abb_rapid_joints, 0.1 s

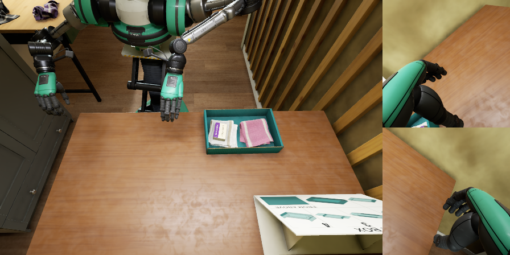R joints 43 57 -26 123 51 -69 33, 529 -190 169, 20 15 -97, 94 24 23, 53, tips 15 13 124, 21 81 125, 4 82 125, -13 81 121, -28 83 110. L joints -17 116 28 129 70 -50 69, 490 231 191, 9 -7 -99, -100 -2 -9, 94, tips 15 8 124, 21 -101 125, 4 -101 125, -12 -102 122, -28 -101 104. Torso joints 232. Base. Camera 941 390 774, -54 -8 -84, -15 99 0
T_ROB_R: MoveAbsJ [42.7,56.9,-26.5,123.3,51.0,-68.9,33.2], vmax, fine, tool0;
T_ROB_R: g_MoveTo 53.2;
T_ROB_R: Set_thumb [14.6,13.0,124.5];
T_ROB_R: Set_index [21.2,80.8,125.3];
T_ROB_R: Set_middle [4.2,81.5,125.5];
T_ROB_R: Set_ring [-12.8,81.4,121.3];
T_ROB_R: Set_little [-27.5,83.5,109.6];
T_ROB_L: MoveAbsJ [-16.9,116.1,27.7,128.9,70.4,-49.6,69.1], vmax, fine, tool0;
T_ROB_L: g_MoveTo 93.5;
T_ROB_L: Set_thumb [14.8,7.6,124.0];
T_ROB_L: Set_index [21.3,-101.1,125.3];
T_ROB_L: Set_middle [4.0,-100.8,125.1];
T_ROB_L: Set_ring [-12.4,-101.5,121.6];
T_ROB_L: Set_little [-27.9,-100.9,104.2];
Set_torso [231.7];
Set_base [0.0,0.0,0.0];

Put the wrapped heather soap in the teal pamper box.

T_ROB_R: g_MoveTo 53.6;
T_ROB_R: Set_thumb [14.7,13.4,124.5];
T_ROB_R: Set_index [21.2,80.3,125.3];
T_ROB_R: Set_middle [4.2,81.0,125.5];
T_ROB_R: Set_ring [-12.7,80.8,121.3];
T_ROB_L: MoveAbsJ [-17.6,117.4,28.5,128.8,70.5,-49.3,70.4], vmax, fine, tool0;
T_ROB_L: g_MoveTo 93.4;
T_ROB_L: Set_thumb [14.8,7.9,124.0];
T_ROB_L: Set_middle [4.0,-101.0,125.1];
T_ROB_L: Set_ring [-12.3,-101.0,121.6];
T_ROB_L: Set_little [-28.2,-100.6,104.7];
Set_base [0.0,0.1,0.0];
